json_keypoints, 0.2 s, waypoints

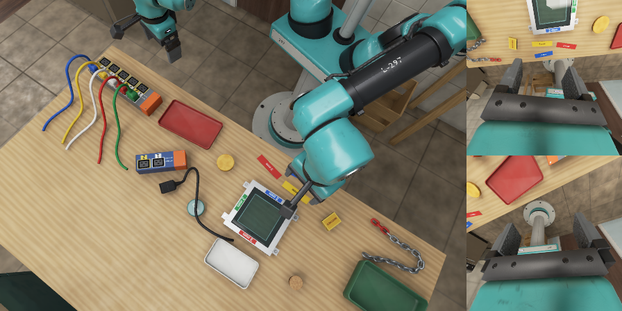R 655 -207 282, 0 0 -100, 0 -100 0, 94. L 648 322 303, 1 1 -100, -5 -100 -1, 71. Camera 885 317 895, -25 -24 -94, -75 66 4
{"right": {"points": [655.0, -207.3, 401.8, 655.0, -150.4, 281.8, 655.0, -264.4, 281.8]}, "left": {"points": [647.2, 321.0, 423.2, 645.9, 277.0, 302.7, 650.5, 367.6, 303.8]}}

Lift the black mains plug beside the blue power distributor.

{"right": {"points": [655.0, -207.3, 402.0, 655.0, -150.4, 281.9, 655.0, -264.4, 282.0]}, "left": {"points": [659.3, 293.8, 404.2, 649.7, 259.3, 281.1, 678.6, 344.3, 287.9]}}
